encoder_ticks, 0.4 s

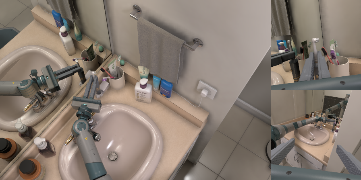R joints 85 25 -12 141 -75 88 45, 335 -34 410, 18 91 -38, 97 -22 -5, 128. L joints 28 66 -7 71 -45 35 -69, 741 666 178, 95 -31 1, -31 -95 0, 10. Torso joints 566. Camera 22 527 1398, 46 -4 -89, -14 -99 -3
3019,2335,1914,3650,1192,3045,2562,128,2362,2801,1966,2851,1532,2447,1267,10,566

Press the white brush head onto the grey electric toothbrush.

3019,2335,1915,3651,1193,3044,2562,128,2363,2808,1959,2856,1528,2444,1277,28,566
